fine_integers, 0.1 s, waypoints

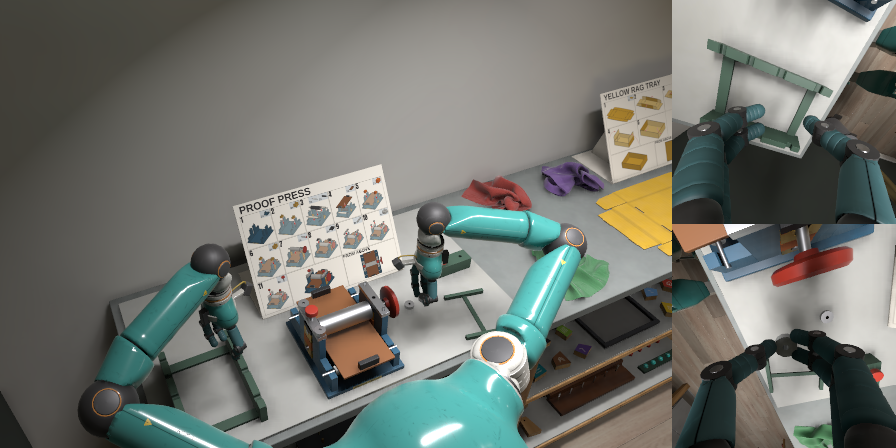R 371 -284 139, 1 -1 -100, 94 -34 1, 15, tips 0 -17 144, 12 15 145, -12 15 146. L 454 184 181, -1 -1 -100, -98 -20 1, 42, tips 0 30 146, 12 -29 146, -12 -29 146. Base. Camera -372 443 1177, 65 -42 -63, -54 -84 0
37091,-28407,13925,25625,18024,31,1454,0,-1661,14428,1152,1461,14545,-1151,1544,14565,45371,18400,18066,24272,-19741,-79,4205,0,3023,14577,1152,-2863,14625,-1152,-2920,14608,0,0,0

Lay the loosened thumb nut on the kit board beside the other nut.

36933,-29749,10951,28274,13415,57,69,0,-158,13763,1152,179,13985,-1151,257,14063,45397,18376,18103,24195,-19941,-42,4205,0,3019,14583,1151,-2962,14616,-1152,-2963,14582,-5,-27,2
